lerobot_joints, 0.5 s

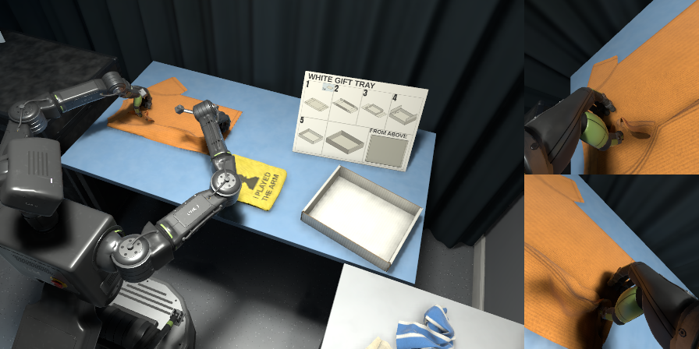R joints 87 25 -76 67 63 -71 35, 664 -134 827, -4 -1 -100, 99 12 -4, 41, tips 15 19 124, 21 75 125, 4 75 125, -13 75 122, -27 77 109. L joints 99 28 -100 62 -102 61 -140, 682 191 826, -4 1 -100, -100 -1 4, 41, tips 15 -19 124, 21 -74 125, 4 -75 125, -12 -75 121, -27 -77 109. Torso joints 232. Base. Camera -270 -669 1892, 59 21 -78, 36 -93 1
{"right_j1.pos": 86.9, "right_j2.pos": 24.8, "right_j3.pos": -76.4, "right_j4.pos": 66.7, "right_j5.pos": 62.6, "right_j6.pos": -71.1, "right_j7.pos": 35.4, "right_grip.pos": 43, "right_thumb_x.pos": 14.9, "right_thumb_y.pos": 18.8, "right_thumb_z.pos": 124.4, "right_index_x.pos": 20.9, "right_index_y.pos": 74.8, "right_index_z.pos": 124.9, "right_middle_x.pos": 4.1, "right_middle_y.pos": 74.6, "right_middle_z.pos": 125.0, "right_ring_x.pos": -12.6, "right_ring_y.pos": 74.5, "right_ring_z.pos": 121.8, "right_little_x.pos": -27.4, "right_little_y.pos": 76.8, "right_little_z.pos": 108.9, "left_j1.pos": 98.7, "left_j2.pos": 27.6, "left_j3.pos": -99.8, "left_j4.pos": 61.8, "left_j5.pos": -102.3, "left_j6.pos": 60.8, "left_j7.pos": -140.2, "left_grip.pos": 42, "left_thumb_x.pos": 15.3, "left_thumb_y.pos": -19.1, "left_thumb_z.pos": 124.2, "left_index_x.pos": 21.0, "left_index_y.pos": -74.3, "left_index_z.pos": 125.2, "left_middle_x.pos": 3.8, "left_middle_y.pos": -74.9, "left_middle_z.pos": 125.1, "left_ring_x.pos": -12.1, "left_ring_y.pos": -75.2, "left_ring_z.pos": 121.4, "left_little_x.pos": -27.4, "left_little_y.pos": -76.9, "left_little_z.pos": 108.9, "t1.pos": 232.0, "forward.pos": 0.0, "left.pos": 0.0, "turn_left.pos": 0.0}

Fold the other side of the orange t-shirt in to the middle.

{"right_j1.pos": 86.5, "right_j2.pos": 25.1, "right_j3.pos": -76.5, "right_j4.pos": 67.4, "right_j5.pos": 61.0, "right_j6.pos": -69.5, "right_j7.pos": 36.2, "right_grip.pos": 42, "right_thumb_x.pos": 14.8, "right_thumb_y.pos": 19.0, "right_thumb_z.pos": 124.4, "right_index_x.pos": 21.1, "right_index_y.pos": 75.2, "right_index_z.pos": 125.3, "right_middle_x.pos": 3.8, "right_middle_y.pos": 75.4, "right_middle_z.pos": 124.5, "right_ring_x.pos": -12.2, "right_ring_y.pos": 74.1, "right_ring_z.pos": 121.7, "right_little_x.pos": -27.3, "right_little_y.pos": 76.5, "right_little_z.pos": 108.8, "left_j1.pos": 98.4, "left_j2.pos": 27.6, "left_j3.pos": -100.0, "left_j4.pos": 61.8, "left_j5.pos": -103.9, "left_j6.pos": 58.9, "left_j7.pos": -139.3, "left_grip.pos": 42, "left_thumb_x.pos": 15.3, "left_thumb_y.pos": -18.4, "left_thumb_z.pos": 124.1, "left_index_x.pos": 21.0, "left_index_y.pos": -74.1, "left_index_z.pos": 125.2, "left_middle_x.pos": 3.8, "left_middle_y.pos": -74.6, "left_middle_z.pos": 124.5, "left_ring_x.pos": -12.1, "left_ring_y.pos": -75.6, "left_ring_z.pos": 122.1, "left_little_x.pos": -27.3, "left_little_y.pos": -76.5, "left_little_z.pos": 108.8, "t1.pos": 232.0, "forward.pos": -0.1, "left.pos": 0.1, "turn_left.pos": 0.0}
